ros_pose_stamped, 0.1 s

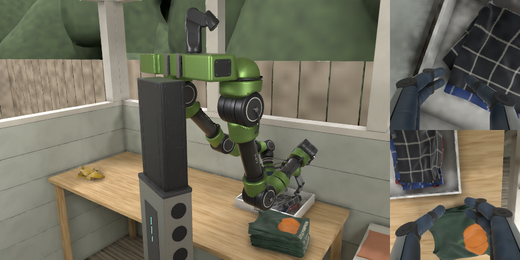R 517 -64 987, 13 5 -99, 38 -93 0, 34, tips 0 -26 145, 12 25 147, -12 25 147. L 662 188 870, 25 -19 -95, -79 -61 -9, 35, tips 0 27 145, 12 -26 146, -12 -26 147. Base. Camera -591 -1079 1659, 48 84 -25, 86 -50 -2
right_pose: {position: {x: 0.5170, y: -0.0645, z: 0.9873}, orientation: {x: -0.979, y: -0.192, z: -0.069, w: 0.012}}
right_gripper: {position: 0.0343}
right_thumb: {thumb_x: 0.0000, thumb_y: -0.0265, thumb_z: 0.1455}
right_index: {index_x: 0.0115, index_y: 0.0251, index_z: 0.1469}
right_middle: {middle_x: -0.0115, middle_y: 0.0247, middle_z: 0.1467}
left_pose: {position: {x: 0.6621, y: 0.1881, z: 0.8695}, orientation: {x: 0.882, y: -0.443, z: 0.158, w: 0.030}}
left_gripper: {position: 0.0354}
left_thumb: {thumb_x: 0.0000, thumb_y: 0.0268, thumb_z: 0.1454}
left_index: {index_x: 0.0115, index_y: -0.0257, index_z: 0.1462}
left_middle: {middle_x: -0.0115, middle_y: -0.0257, middle_z: 0.1467}
base: {forward: 0.0000, left: 0.0000, turn_left: 0.000}

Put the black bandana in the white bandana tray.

right_pose: {position: {x: 0.5171, y: -0.0646, z: 0.9873}, orientation: {x: -0.979, y: -0.192, z: -0.068, w: 0.012}}
right_gripper: {position: 0.0344}
right_thumb: {thumb_x: 0.0000, thumb_y: -0.0259, thumb_z: 0.1459}
right_index: {index_x: 0.0115, index_y: 0.0258, index_z: 0.1471}
right_middle: {middle_x: -0.0115, middle_y: 0.0246, middle_z: 0.1468}
left_pose: {position: {x: 0.6628, y: 0.1871, z: 0.8444}, orientation: {x: 0.874, y: -0.461, z: 0.151, w: 0.041}}
left_gripper: {position: 0.0355}
left_thumb: {thumb_x: 0.0000, thumb_y: 0.0269, thumb_z: 0.1453}
left_index: {index_x: 0.0115, index_y: -0.0258, index_z: 0.1462}
left_middle: {middle_x: -0.0115, middle_y: -0.0258, middle_z: 0.1467}
base: {forward: -0.0001, left: 0.0001, turn_left: 0.000}
